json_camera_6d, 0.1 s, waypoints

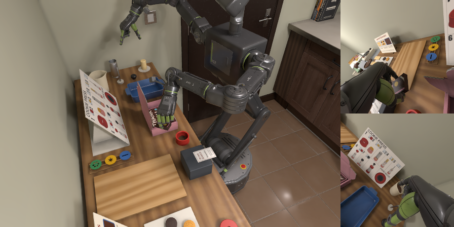R -229 -420 1331, 6 73 68, -85 39 -34, 72, tips 15 -12 123, 15 106 124, 6 43 74, -10 40 66, -21 39 60. L -28 44 1075, 4 79 61, 37 -58 73, 24, tips 15 -19 124, 15 -73 125, 6 -44 69, -10 -41 61, -21 -40 55. Base. Camera 942, -6 -73 -68
{"right": {"position": [-0.229, -0.420, 1.331], "rotation": [0.517, 0.563, -0.645, -0.854, 0.390, -0.344], "gripper": 0.072, "thumb": [0.015, -0.012, 0.123], "index": [0.015, 0.106, 0.124], "middle": [0.006, 0.043, 0.074], "ring": [-0.010, 0.040, 0.066], "little": [-0.021, 0.039, 0.060]}, "left": {"position": [-0.028, 0.044, 1.075], "rotation": [-0.930, -0.198, 0.311, 0.367, -0.580, 0.727], "gripper": 0.024, "thumb": [0.015, -0.019, 0.124], "index": [0.015, -0.073, 0.125], "middle": [0.006, -0.044, 0.069], "ring": [-0.010, -0.041, 0.061], "little": [-0.021, -0.040, 0.055]}, "base": [0.000, 0.000, 0.000]}

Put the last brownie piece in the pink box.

{"right": {"position": [-0.229, -0.419, 1.331], "rotation": [0.517, 0.564, -0.644, -0.854, 0.389, -0.345], "gripper": 0.071, "thumb": [0.015, -0.012, 0.123], "index": [0.016, 0.106, 0.124], "middle": [0.006, 0.043, 0.074], "ring": [-0.010, 0.040, 0.066], "little": [-0.021, 0.039, 0.060]}, "left": {"position": [-0.012, 0.011, 1.120], "rotation": [-0.805, -0.366, 0.468, 0.593, -0.445, 0.672], "gripper": 0.010, "thumb": [0.015, -0.023, 0.123], "index": [0.015, -0.070, 0.124], "middle": [0.006, -0.044, 0.069], "ring": [-0.010, -0.040, 0.061], "little": [-0.020, -0.039, 0.056]}, "base": [0.000, 0.000, 0.000]}
